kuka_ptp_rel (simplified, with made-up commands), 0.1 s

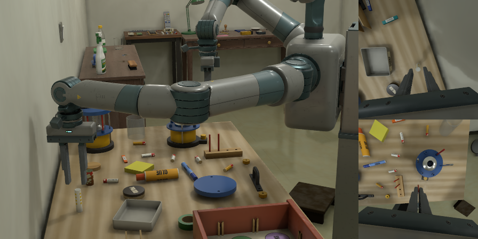R joints 126 12 -109 119 -62 65 76, 429 19 190, -1 0 -100, 30 -95 -1, 4. L joints 95 68 -93 67 91 -92 -73, 603 660 103, 0 0 -100, 95 30 0, 35. Torso joints 616. Base. Camera -194 1785 688, 37 -88 -30, -92 -38 -3

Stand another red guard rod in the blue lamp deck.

R: PTP_REL {A1 -1.28, A2 -0.99, A3 -0.18, A4 -5.01, A5 0.29, A6 1.58, A7 -3.50}
R: GRIP(0.5)
